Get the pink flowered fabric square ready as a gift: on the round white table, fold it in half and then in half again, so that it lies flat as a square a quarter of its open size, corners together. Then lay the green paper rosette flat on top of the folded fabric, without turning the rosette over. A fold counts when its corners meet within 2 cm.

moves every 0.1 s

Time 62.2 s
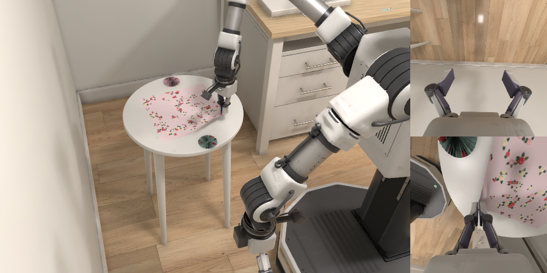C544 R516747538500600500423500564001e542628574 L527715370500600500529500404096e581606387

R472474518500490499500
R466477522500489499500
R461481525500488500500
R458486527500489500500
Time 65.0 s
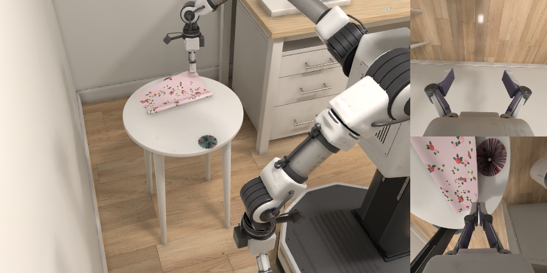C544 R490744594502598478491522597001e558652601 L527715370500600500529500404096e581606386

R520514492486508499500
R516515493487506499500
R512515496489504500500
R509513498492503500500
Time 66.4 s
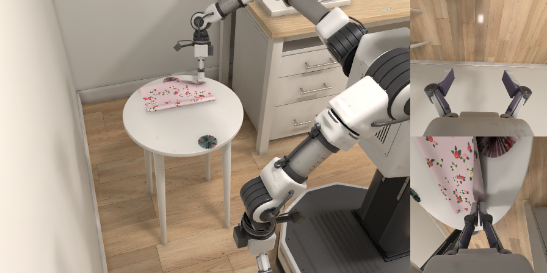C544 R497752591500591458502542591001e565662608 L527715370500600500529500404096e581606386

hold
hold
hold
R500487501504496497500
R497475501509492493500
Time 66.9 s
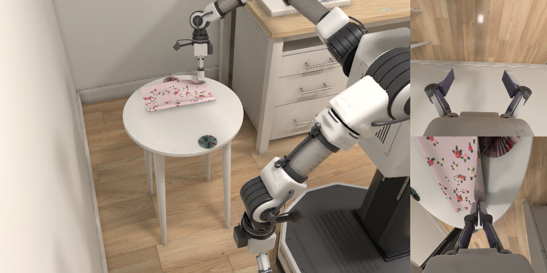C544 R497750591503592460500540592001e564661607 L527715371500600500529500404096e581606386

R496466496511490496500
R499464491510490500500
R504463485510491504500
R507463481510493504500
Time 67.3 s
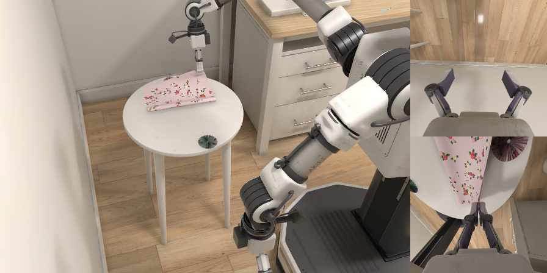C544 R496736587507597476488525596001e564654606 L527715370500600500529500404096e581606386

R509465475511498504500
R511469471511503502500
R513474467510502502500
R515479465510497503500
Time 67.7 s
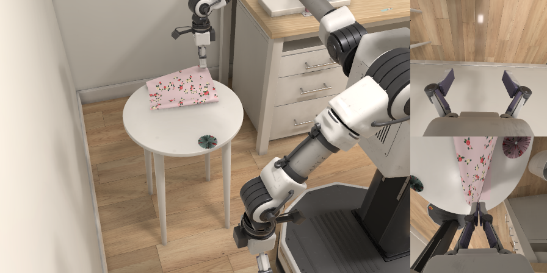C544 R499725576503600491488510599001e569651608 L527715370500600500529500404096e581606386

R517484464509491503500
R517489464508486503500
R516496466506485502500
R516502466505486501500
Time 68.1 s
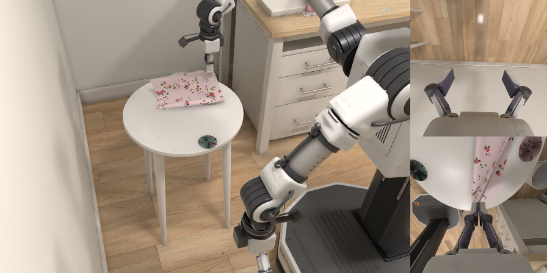C544 R505722562500600502471497596001e567638602 L527715370500600500529500404096e581606387

R514507470504488501500
R512509474504490501500
R508507484
R504503493500497500500
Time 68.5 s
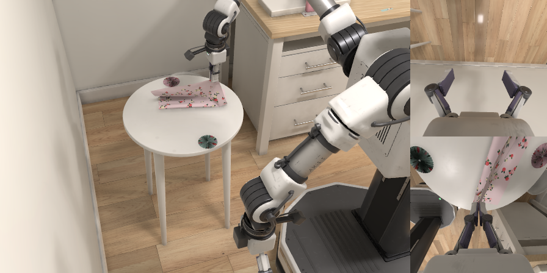C544 R509725553498600508461492592001e561627592 L527716370500600500529500404096e581606387

hold
hold
hold
hold
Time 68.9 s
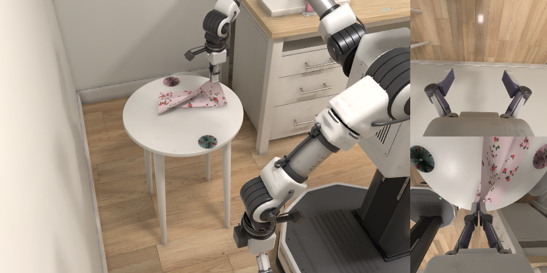C544 R509725554498600507460493591001e561628592 L527715370500600500529500404096e581606387

hold
R501500500
hold
hold
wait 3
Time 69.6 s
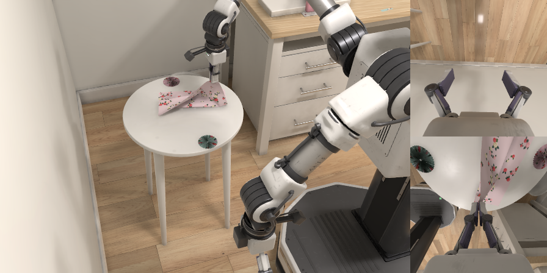C544 R509725553499600507460493591001e561628592 L527715370500600500529500404096e581606387

R493490502497499499500
R484481503495498499500
R478476504495498499500
R478478504497497499500
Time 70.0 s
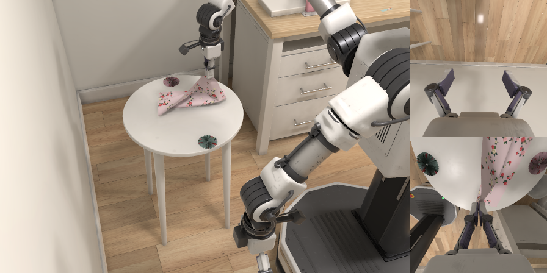C544 R503720555500600502458499591001e561625591 L527715370500600500529500404096e581606387

R477480505498497500500
R476482505499497500500
R476483504500496501500
R478485503500496501500
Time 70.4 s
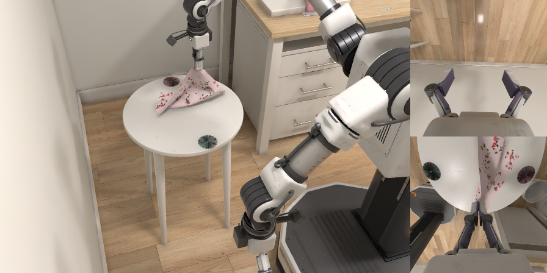C544 R493713557501600500454501589001e557620584 L527715370500600500529500404096e581606387

R486491502
R495496501
hold
hold
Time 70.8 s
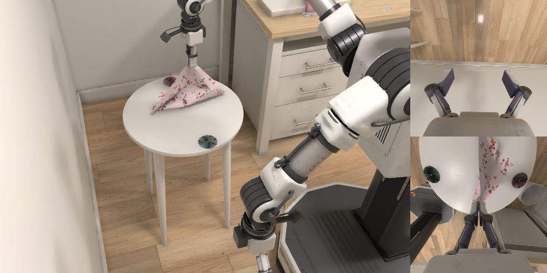C544 R489711557500600500452500588001e556619581 L527715370500600500529500404096e581606387

hold
hold
hold
hold
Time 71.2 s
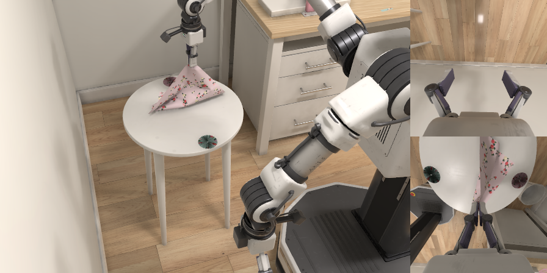C544 R490711557500600500452500588001e556619581 L527715370500600500529500404096e581606387

hold
hold
hold
R498486501500497500500
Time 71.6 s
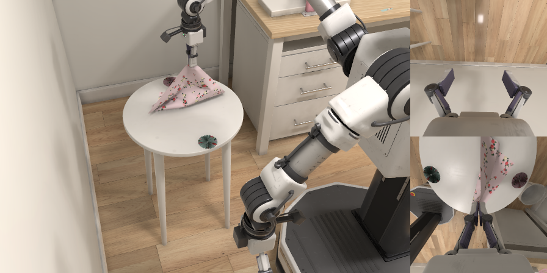C544 R490711557500600500452500588001e556619581 L527715370500600500529500404096e581606387

R494473503500495500500
R491465503501493500500
R491465503501493500500
R491467502500493500500
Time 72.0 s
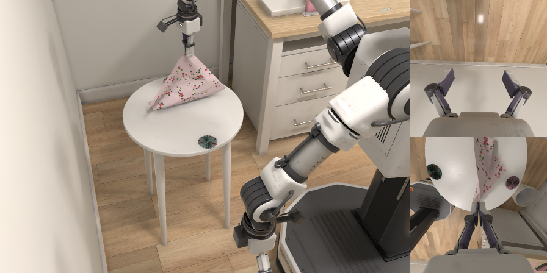C544 R487701558500600500446500584001e557615578 L527715370500600500529500404096e581606387

R493470502500494500500
R496481501500496500500
hold
hold
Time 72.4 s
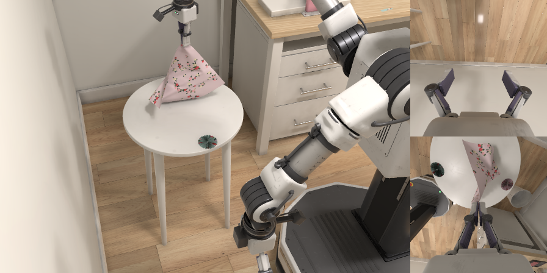C544 R484691559500600500441500581001e557612575 L527715370500600500529500404096e581606387

hold
hold
hold
hold
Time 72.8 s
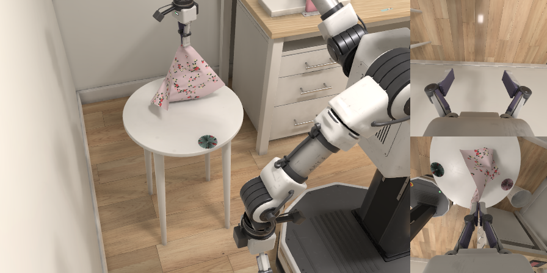C544 R484692559500600500441500581001e557612575 L527715370500600500529500404096e581606387

hold
hold
hold
hold
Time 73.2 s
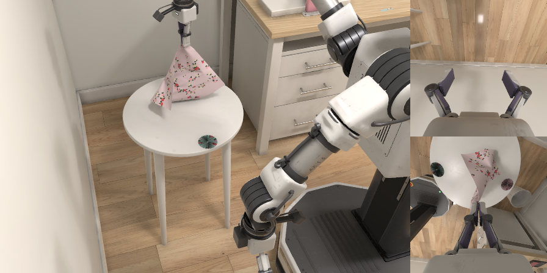C544 R484692559500600500441500581001e557612575 L527715370500600500529500404096e581606387

hold
hold
hold
hold
hold
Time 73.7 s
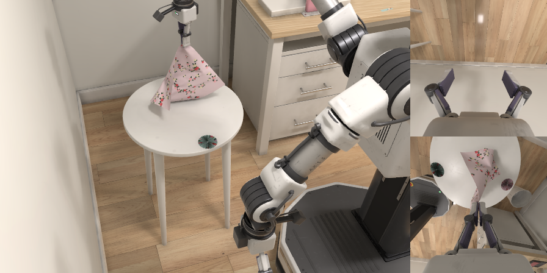C544 R484692559500600500441500581001e557612575 L527715370500600500529500404096e581606387

R491495502500494500500
R480492503500488500500
R475492501500483500500
R475494498501482501500
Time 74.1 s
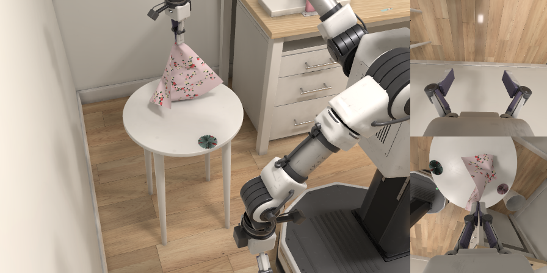C544 R477690560501600500431501572001e552612570 L527715370500600500529500404096e581606387

R478496496501481501500
R482499494500481501500
R487502493500483501500
R492505492500486501500
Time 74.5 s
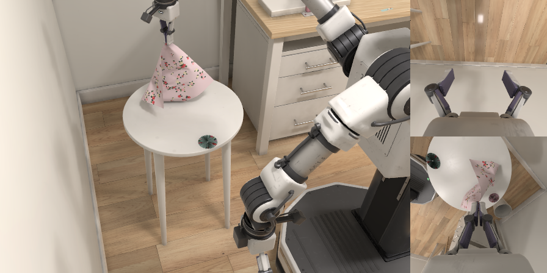C544 R470689558501600500416501555001e546614563 L527715370500600500529500404096e581606387

R500507489500492501500
R507509486500496500500
R512510485
R513511485
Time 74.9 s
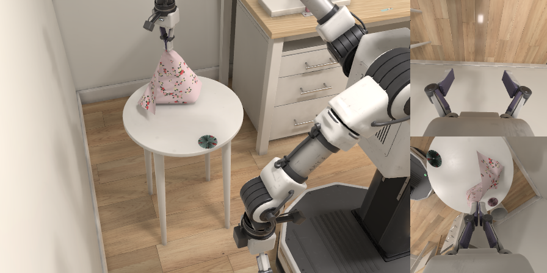C544 R470694553501600501411500546001e545613561 L527715370500600500529500404096e581606387

R513512485
R513513486
R514513487
R515512488
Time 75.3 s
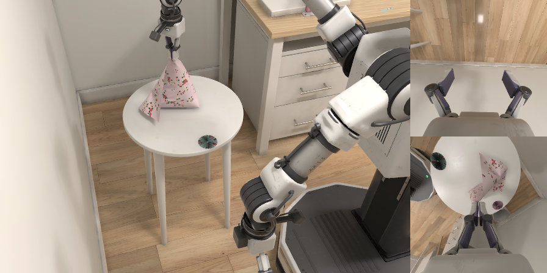C544 R475698549501600501411500546001e546612561 L527715370500600500529500404096e581606387

R515512488499501500500
R515512489499502500500
R515512489500502500500
R514511490500502500500
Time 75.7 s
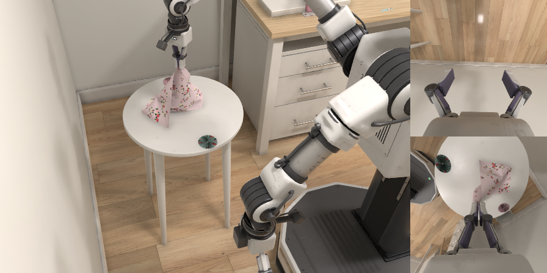C544 R480704544501600500412500547001e547611561 L527715370500600500529500404096e581606387

R510506494
R505502498
hold
hold
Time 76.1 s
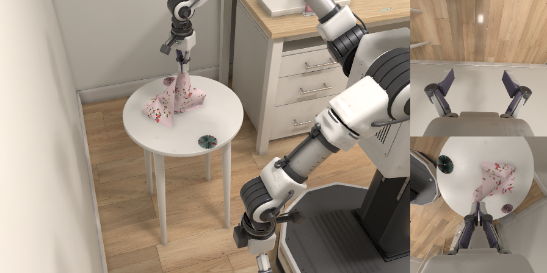C544 R483706542500600500413500548001e548611561 L527715370500600500529500404096e581606387

hold
hold
hold
hold
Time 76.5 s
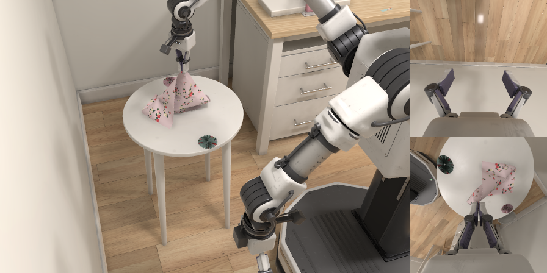C544 R483706542501600500413500548001e548611561 L527715370500600500529500404096e581606387

hold
hold
hold
hold
hold
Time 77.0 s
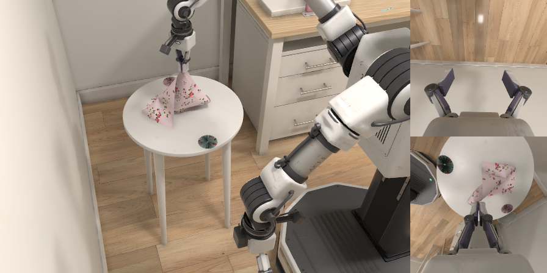C544 R483706542501600500413500548001e548611561 L527715370500600500529500404096e581606387

R504491497500501500500
R507484494500502500500
R510481492500504501500
R511482491500505500500
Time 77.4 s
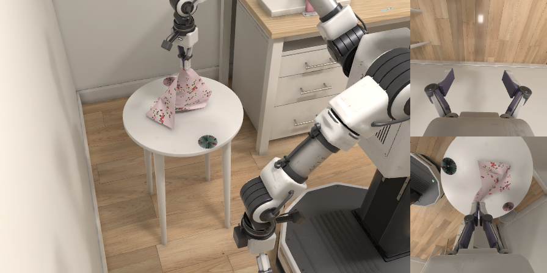C544 R485702540500600500414500551001e551608561 L527715370500600500529500404096e581606387

R511485490500506500500
R511487490500506499500
R508492493500504500500
hold
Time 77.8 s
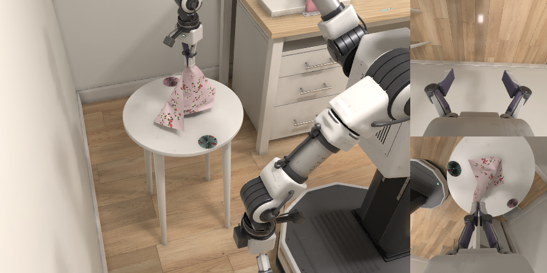C544 R488697537500600500418500557001e554604559 L527715370500600500529500404096e581606387

hold
R501499500
hold
hold
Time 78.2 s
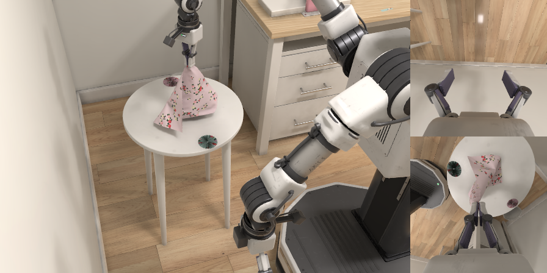C544 R488697537500600500418500557001e554604559 L527715370500600500529500404096e581606387

hold
hold
hold
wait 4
R496488505500502500500
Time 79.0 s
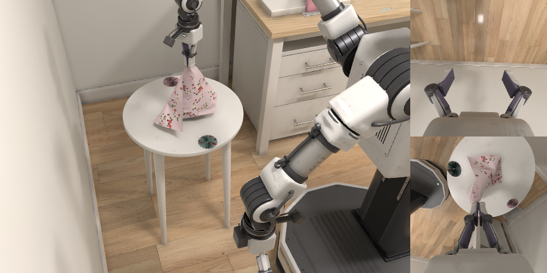C544 R488697537500600500418500557001e554604559 L527715370500600500529500404096e581606387

R491477510500503500500
R487470514500504500500
R486471514500504500500
R485472514501505500500
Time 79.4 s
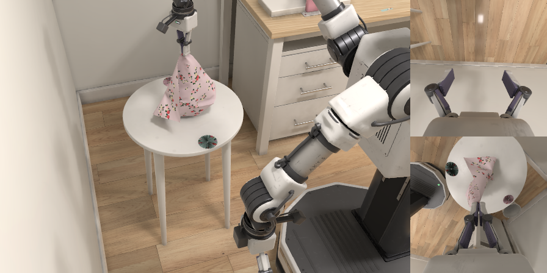C544 R483687542500600499421501561001e555604560 L527715370500600500529500404096e581606387

R485473513501506500500
R485474513501506500500
R485475513500505500500
R485477512500505500500
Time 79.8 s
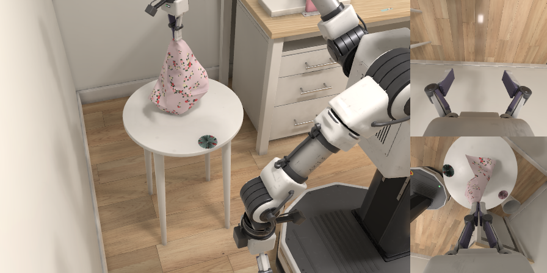C544 R478679547501600500425501566001e553605559 L527715370500600500529500404096e581606387

R487480510500505501500
R492486506501504501500
hold
R501498500
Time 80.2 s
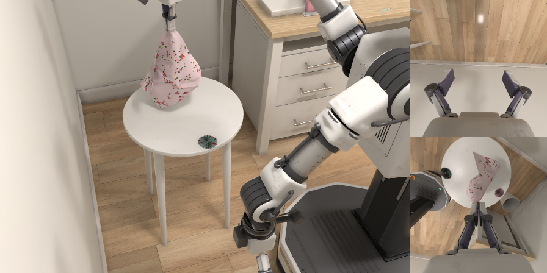C544 R473672550500600500429500571001e551606558 L527715370500600500529500404096e581606387

hold
hold
hold
hold
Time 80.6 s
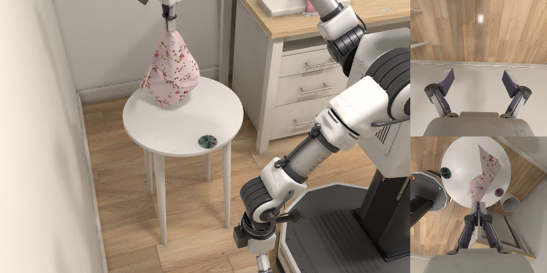C544 R473672550500600500429500571001e551606558 L527715370500600500529500404096e581606387

hold
hold
hold
hold
